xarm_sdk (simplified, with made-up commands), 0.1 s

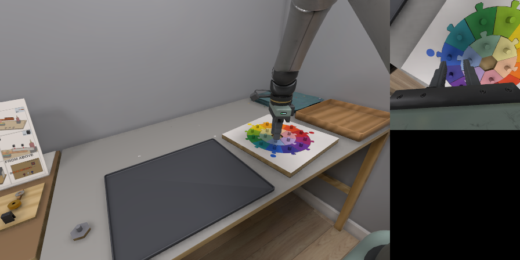R 490 -203 81, 0 0 -100, 79 -61 0, 32. Base. Camera 95 323 437, 79 -39 -47, -47 -88 -7
arm.set_servo_cartesian([489.9, -203.4, 80.9, 179.9, 0.2, 52.2])
arm.set_gripper_position(245)
base.move(0.0, 0.0, 0.0)

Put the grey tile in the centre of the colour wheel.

arm.set_servo_cartesian([491.3, -149.3, 81.9, 179.9, 0.2, 57.2])
